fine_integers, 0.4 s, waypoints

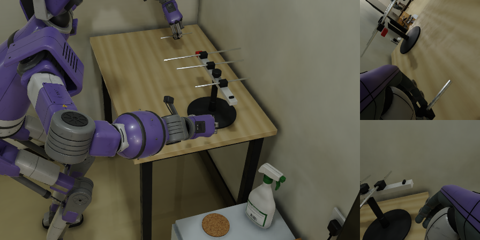R 534 -198 128, 0 77 -64, 100 1 0, 38, tips 15 21 125, 21 73 126, 4 73 125, -12 74 122. L 536 435 80, 30 8 -95, -23 97 1, 14, tips 16 -32 124, 23 -62 125, 5 -61 125, -10 -40 59. Base. Camera 324 -1202 997, 12 75 -65, 99 -11 5
53419,-19762,12771,-16940,-17107,-7947,3760,1485,2061,12461,2120,7332,12564,409,7308,12503,-1237,7392,12176,53579,43535,7952,-3288,28127,639,1436,1575,-3234,12411,2299,-6241,12517,543,-6099,12546,-980,-4035,5894,0,0,0

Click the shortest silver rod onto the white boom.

53430,-19787,12758,-16942,-17105,-7947,3747,1476,2073,12461,2065,7381,12580,407,7302,12507,-1243,7447,12172,55304,35158,13533,-3274,28171,631,8,1752,-5520,11528,2154,-5060,12133,516,-4856,12017,-982,-4172,5687,9,-13,0
